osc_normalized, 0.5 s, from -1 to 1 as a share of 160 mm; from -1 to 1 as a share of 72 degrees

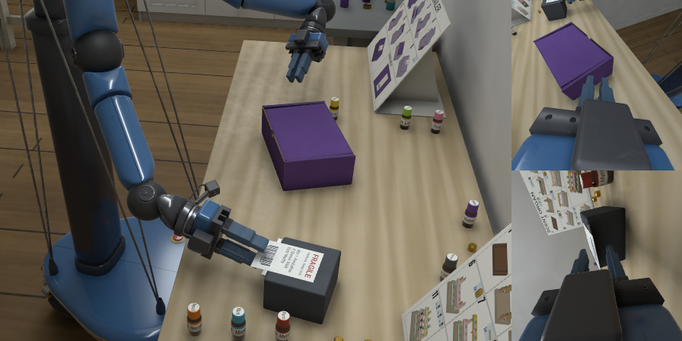R 508 -468 76, 96 -7 -26, -26 2 -97, 35. L 441 137 124, -10 -87 -48, -93 26 -27, 14. Base. Camera 711 -1272 851, -21 79 -58, 96 27 2

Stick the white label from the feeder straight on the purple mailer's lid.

[0.004, -0.001, -0.004, 0.000, 0.000, 0.000, 0.95, 0.000, 0.000, 0.000, 0.000, 0.000, 0.000, 0.19, 0.000, 0.000, 0.000]
